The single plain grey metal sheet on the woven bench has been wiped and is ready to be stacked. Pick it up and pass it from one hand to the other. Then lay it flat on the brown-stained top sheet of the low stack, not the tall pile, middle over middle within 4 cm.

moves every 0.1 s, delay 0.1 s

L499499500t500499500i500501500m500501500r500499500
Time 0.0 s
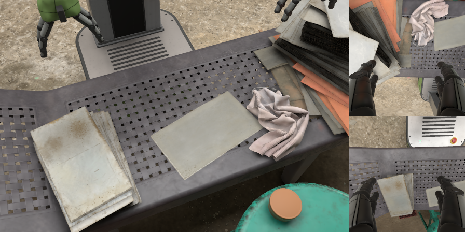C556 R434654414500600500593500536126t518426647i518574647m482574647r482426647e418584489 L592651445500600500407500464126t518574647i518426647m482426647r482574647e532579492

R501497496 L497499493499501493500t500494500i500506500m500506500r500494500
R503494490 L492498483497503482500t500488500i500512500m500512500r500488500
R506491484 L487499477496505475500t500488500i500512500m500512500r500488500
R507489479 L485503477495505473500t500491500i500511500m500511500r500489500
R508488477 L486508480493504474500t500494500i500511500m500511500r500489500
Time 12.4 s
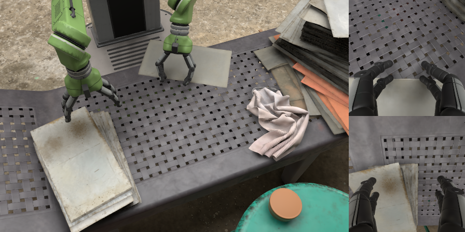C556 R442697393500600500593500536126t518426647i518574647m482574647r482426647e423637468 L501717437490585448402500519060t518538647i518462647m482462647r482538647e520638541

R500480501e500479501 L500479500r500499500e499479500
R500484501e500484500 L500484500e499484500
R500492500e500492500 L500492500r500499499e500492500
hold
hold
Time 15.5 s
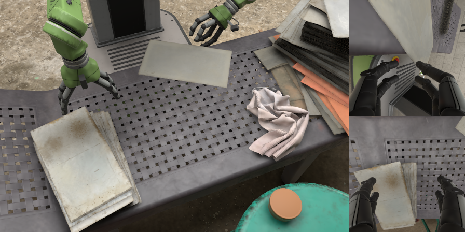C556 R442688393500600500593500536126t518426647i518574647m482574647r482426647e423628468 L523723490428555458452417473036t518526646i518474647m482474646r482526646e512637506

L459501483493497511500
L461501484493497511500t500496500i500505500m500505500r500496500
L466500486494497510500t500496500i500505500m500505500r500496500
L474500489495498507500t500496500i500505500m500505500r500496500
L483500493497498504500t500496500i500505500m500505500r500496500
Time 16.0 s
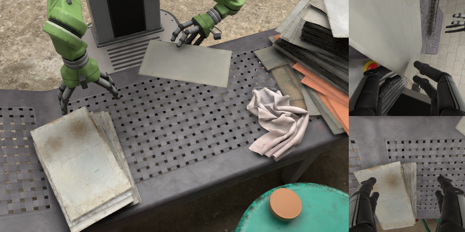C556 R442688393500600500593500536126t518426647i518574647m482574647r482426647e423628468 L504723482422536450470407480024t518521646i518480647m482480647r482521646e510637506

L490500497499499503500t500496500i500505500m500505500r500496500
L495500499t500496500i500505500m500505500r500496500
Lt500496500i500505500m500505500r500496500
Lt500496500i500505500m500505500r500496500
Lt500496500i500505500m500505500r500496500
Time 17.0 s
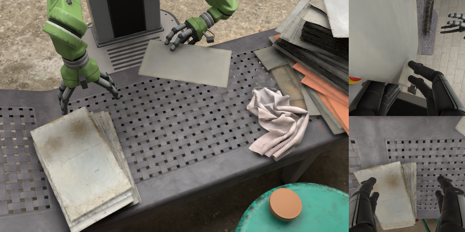C556 R442688393500600500593500536126t518426647i518574647m482574647r482426647e423628468 L499723480421531447474405483002t518509646i518492647m482492647r482510646e511637506

Lr500495500
Lt500494497i500510496m500510496r500492496
Lt500480490i500527485m500526485r500475485
R500499499500500498500t500503500i500498500m500498500r500502500 L501498499t500471482i500540472m500539472r500462471
R501497492500503490500t500508500i500492500m500492500r500508500 L503487494499501499500t500471480i500542468m500542468r500460468
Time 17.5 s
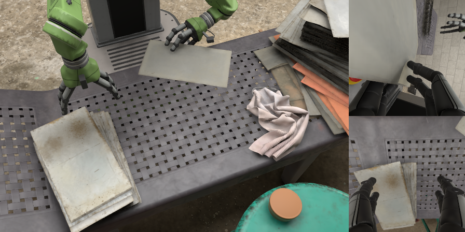C556 R442688393500600500593500536126t518426647i518574647m482574647r482426647e423628468 L499723480421530447475405483000t518506645i518492646m482492646r482507646e511637506

R502495485500506482500t500512500i500488500m500488500r500512500 L504475487498502499500t500472481r500461470
R501493485500507476500t500511500i500489500m500489500r500511500 L505467478497503499500t500474482i500542467
R501493490500507473500t500508500i500489500m500489500r500511500 L508463470497503499500m500539470
R501493496500508472500t500506500i500489500m500489500r500511500 L509464464496503499500
R502493501500508472500t500504500i500489500m500489500r500511500 L508468459495503500500
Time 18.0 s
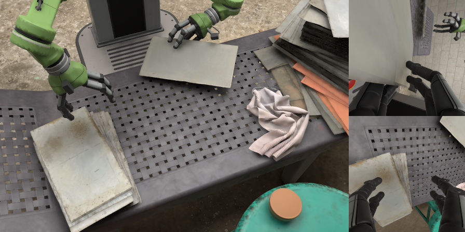C556 R444686387533594499591468527104t518440647i518560647m482560647r482440647e422628465 L502710471419532451471405486000t519504644i518492646m482494645r482506645e498636508

R502494506500508471500t500505500i500489500m500489500r500511500 L507473455495502501500
R502495509500508472500t500507500i500489500m500489500r500511500 L506477453496501500500
R503496512501508472500t500508500i500489500m500489500r500511500 L504480451497501500500
R504497515501508472500t500509500i500489500m500489500r500511500 L501481451497501500500
R505497516500508471500t500509500i500489500m500489500r500511500 L499482451497500500500
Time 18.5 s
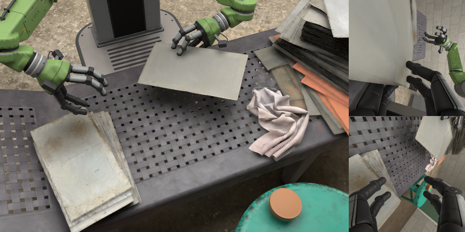C556 R447682390576564491565425514079t518449647i518544647m482544647r482456647e421629469 L504697446416530454470405492000t519504644i518492646m482493645r482506645e504636513

R506497517500508471500t500509500i500488500m500488500r500512500 L495482451497500500500
R507498518500508472500t500508500i500489500m500489500r500511500 L491480453
R509500518500508472500t500510500i500494500m500494500r500506500 L487479455498500499500
R512502517501507472500t500512500i500495500m500495500r500505500 L484478458498500499500
R515503515501507473500t500508499i500498499m500498499r500502499 L482477463498500499500
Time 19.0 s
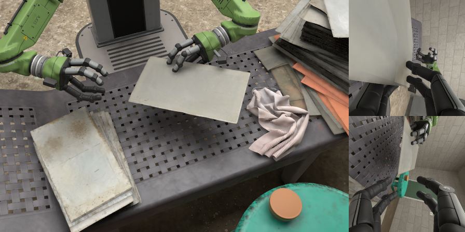C556 R451679399596517477519402507050t518463647i518528647m482529647r482472647e422631472 L500687421415529455469405495000t519504644i518492646m482493645r482506645e514637507

R518505508500506477500t500508498i500486496m500486496r500514496 L484480472
R519507502500505483500t500503500i500499500m500499500r500501500 L487484482498500500500
R512504499500503491500t500505500i500494499m500494499r500506499 L493491490
R504501500500501497500t500501501i500506502m500506502r500494502
R501500501
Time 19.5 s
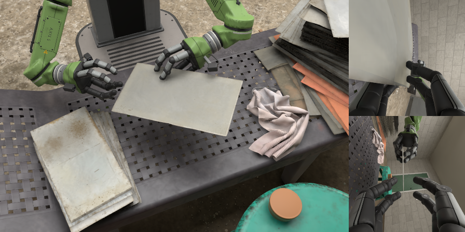C556 R459681402593482468483402506033t518474646i518522646m482522646r482478646e421634469 L492678407415529456469405497000t519504644i518492646m482494645r482506645e516637502

Lt500474483i500543466r500461471
R502500500t500503500i500497500m500497500r500503500
R512501496501500499500t500505500i500494500m500494500r500506500
R523502492501500497500t500505500
R525500492501500497500t500505500i500495500m500495500r500505500
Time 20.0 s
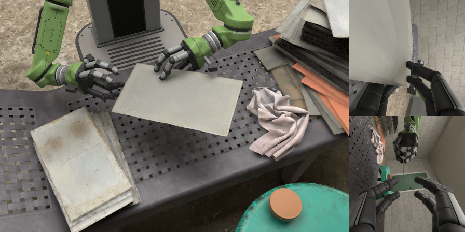C556 R461681401593481468482402505030t518477647i518523647m482523647r482477647e420634468 L492678407415529455469405497000t519504644i518492646m482494645r482506645e516637502

R521499494501500498500t500505500i500495500m500495500r500505500
R514498497t500505500i500495500m500495500r500505500 L500498501
R508498498t500505500i500495500m500495500r500505500
R503499499500500500500t500505500i500494500m500494500r500506500
Rt500505500i500494500m500494500r500506500
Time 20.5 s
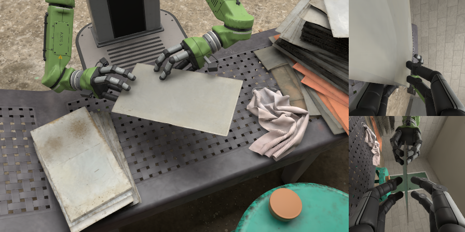C556 R471681398592478468479402504015t518484647i518515647m482515647r482485647e421635466 L492678407415529455469405497000t519504644i518492646m482494645r482506645e516637502

Rt500505500i500494500m500494500r500506500
Rt500505500i500494500m500494500r500506500
R500499501t500505500i500494500m500494500r500506500
Rt500505500r500501500
Rt500506497i500490495m500490495r500511495
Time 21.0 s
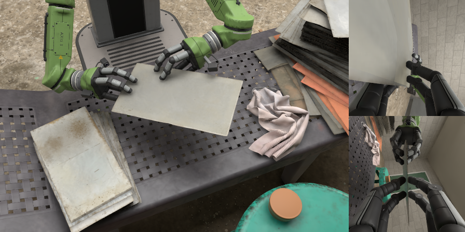C556 R471681398592478468479402504001t518491647i518508647m482508647r482491648e421635466 L493678407415529455469405497000t519504644i518492646m482494645r482506645e516637502

Rt500518489i500473483m500473483r500528483
Rt500528480i500460469m500460469r500541469
Rt500530479i500458466m500458466r500543465
Ri500459467m500459467r500542467
Li500543465r500462472
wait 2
Lt500486493i500525486m500522488r500478489
Lt500499500i500501500m500501500r500499500
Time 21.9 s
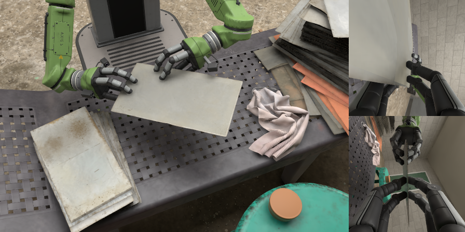C556 R471681398592479468479402504000t518494645i518506646m482506646r482494646e421635466 L492678407415529455469405497000t519504645i518492646m482494645r482506645e516637502

Lt500501500i500499500m500499500r500501500
Lt500501500i500499500m500499500
Lt500502499i500500499m500499499r500501499
Lt500503500i500500499m500499500r500502500
Lt500510501i500494499m500491500r500510500
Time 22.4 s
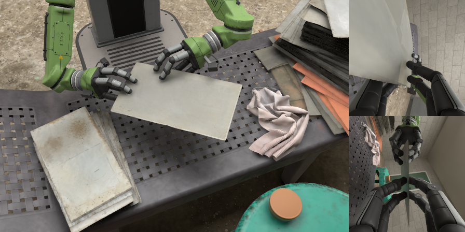C556 R471681398592479467479402504000t518494645i518506646m482506646r482494646e421635466 L493678407415529455469405497003t519506645i518487647m482490646r482508646e516637502

Lt500516502i500487499m500483500r500515501
Lt500520501i500480498m500476499r500519500
Rt500527482 L500500501t500516501i500481498m500484501r500515501
Li500485498m500492500
Lt500504500i500490499m500499501
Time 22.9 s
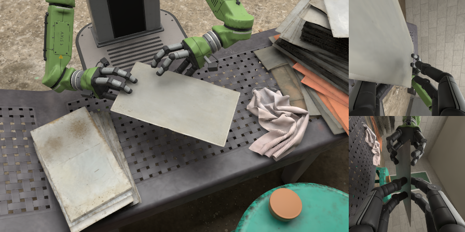C556 R471681398592479467479402504000t518494645i518507646m482506646r482494645e421635466 L493678407415529455469405498042t519527646i518469646m482470646r482526646e516637502

Ri500458466m500458466r500541469 L505500507i500496500r500502500
L513501519i500504501
R494498499500502499500 L518502529i500508502
R483497496500506500500 L518501535i500508501
R470496495500511500500 L514499535
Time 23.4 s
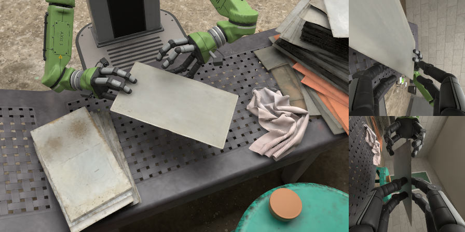C556 R470681397592479466479402504000t518494645i518507646m482507646r482494646e421635466 L498679414416529455469405498051t519531646i518463646m482469647r482531647e514637506

R460496495500515501500 L509498531i500503500
R454497496500516501500 L504498522
R452497497500517501500
R452499499500517501500
R452501501500517501500
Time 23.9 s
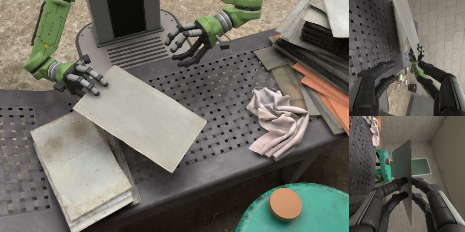C556 R448680394581483444485402508000t518494645i518507646m482507646r482494646e423634474 L502678427416529455469405498046t519531646i518469646m482469647r482531647e509636513

R452504501500516501500
R453508502500516501500
R455514503500515501500
R459521503500514501500
R469526502500511501500
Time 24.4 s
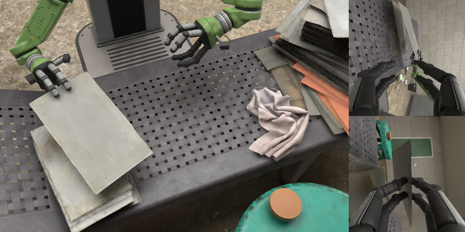C556 R422685395562486422491401510000t518494645i518507646m482507646r482494646e424635473 L502678427415529455469405498046t519531646i518469646m482469647r482531647e509637512

R481527501500507501500
R491525502503503502500t500527483i500457465m500457465r500540470 L500499501
R496523502508501505500
R498521503511500507500
R499519503512500508500
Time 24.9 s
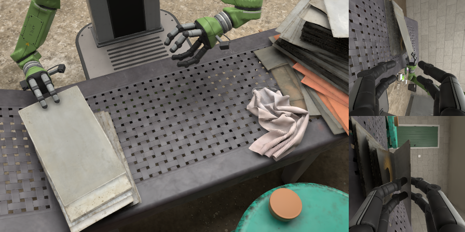C556 R412699396553493415496400506000t518494645i518506646m482506646r482494645e412636466 L502678427415529455469405498046t519531646i518469646m482469647r482531647e509636513

R499517502512500507500
R499515501511500507500
R500512500509500506500
R500509500508500505500t500528481i500459467m500460467r500542468
R500505500506501503500
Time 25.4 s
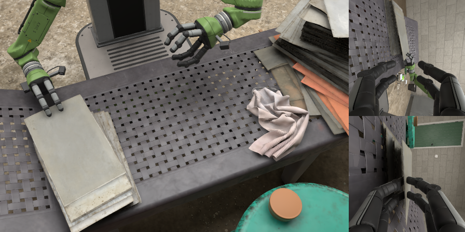C556 R412708396553517417509401486000t518493646i518505645m482505645r482493646e418636470 L502678427415529455469405498046t519531646i518469646m482469647r482531647e509637513

hold
R501500501t500529480i500460468m500461469
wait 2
Rt500516492i500477487m500477487r500524487
Rt500500501i500499500m500499500r500501500
Rt500499500i500501500m500501500r500499500
Rt500499500i500501500m500501500r500499500
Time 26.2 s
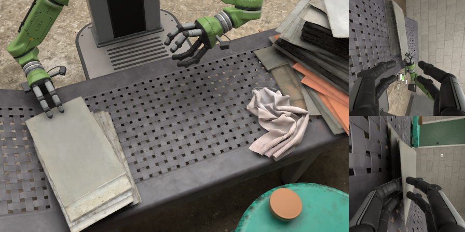C556 R412710397551522417512403481000t518491647i518507646m482507646r482491647e421635471 L502678427415529455469405498046t519531646i518469646m482469647r482531647e509637513

Rt500499499i500501499m500501499r500499499
R500500500t500498499i500502499m500502499r500498499
Rt500491499i500510500m500510500r500491499
Rt500492500i500512501m500512501
Ri500509501m500509501r500494500
Ri500504501m500504501
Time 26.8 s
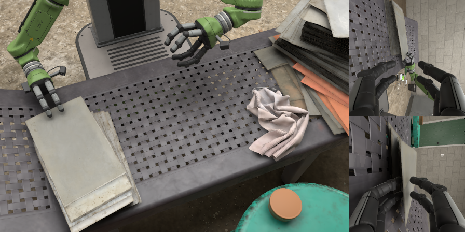C556 R412710397551522417512403481018t518482646i518516646m482516646r482483646e421635471 L502678427415529455469405498046t519531646i518469646m482469647r482531647e509637513

R497499505
R492499513
R489499518
R488499518
R491495513
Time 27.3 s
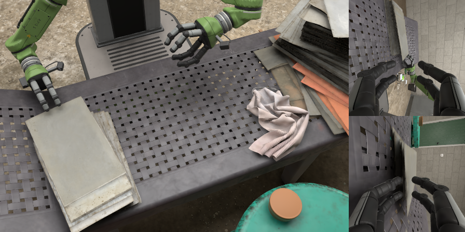C556 R408710402551522417512403481021t518482646i518518647m482519647r482482646e421635471 L502678427415529455469405498046t519531646i518469646m482469647r482531647e509637513

R495489507
R500487500
R505491492
R509496487
R511499484
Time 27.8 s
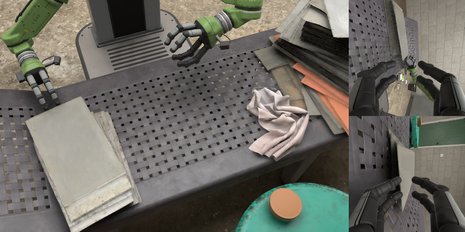C556 R408706403552523417512403480021t518482646i518518647m482518647r482482646e424635472 L502678427415529455469405498046t519531646i518469646m482469647r482531647e509637513

R510499484
R508499486
R507500489
R504500493
R502499497
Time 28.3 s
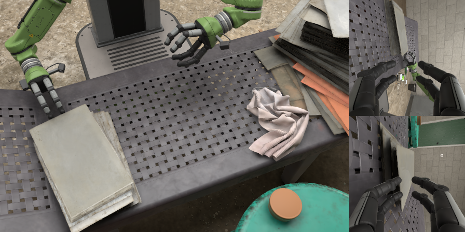C556 R413706395552523417512403481021t518482646i518518647m482518647r482482646e425635473 L502678427415529455469405498046t519531646i518469646m482469647r482531647e509637513

hold
hold
hold
R495491508498498499500t500494500i500506500m500506500r500492500
R491481515495497497500t500488500i500511500m500511500r500487500
R488471517490495493500t500486500i500514500m500514500r500485500
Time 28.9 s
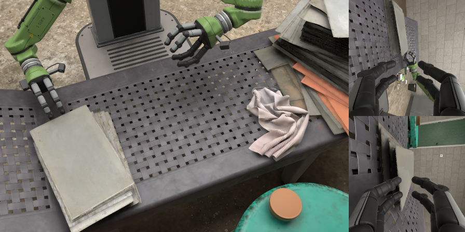C556 R412704396552521418511402482023t518481646i518519647m482519647r482481646e425635473 L502678427415529455469405498046t519531646i518469646m482469647r482531647e509637513

R489464517486492490500r500490500
R490465514486491490500
R493473510488492491500t500499500
R496484505
R499494502497498498500
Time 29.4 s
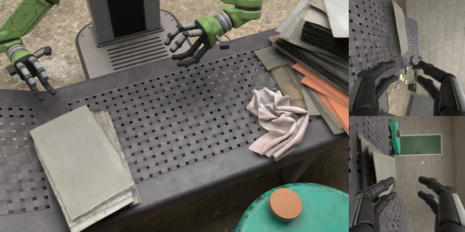C556 R407687404563496422497400503050t518467646i518533647m482533647r482467647e418634470 L502678427415529455469405498046t519531646i518469646m482469647r482531647e509637513

hold
hold
hold
hold
R500499500
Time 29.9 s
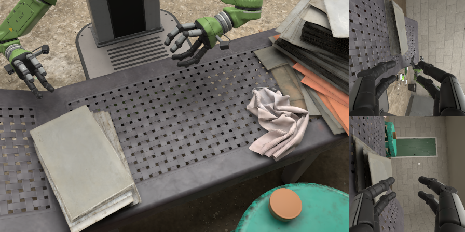C556 R407686404564493424496400505050t518467646i518533647m482533647r482467646e416634469 L502678427415529455469405498046t519531646i518469646m482469647r482531647e509637513

hold
hold
hold
hold
hold
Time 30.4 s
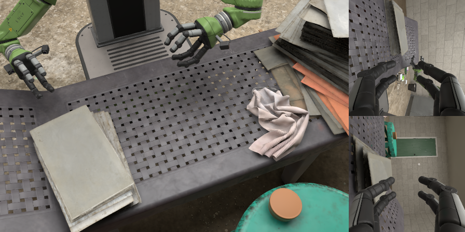C556 R407685404564493424496400505050t518467646i518533647m482533647r482467646e416634469 L502678427415529455469405498046t519531646i518469646m482469647r482531647e509637513

done
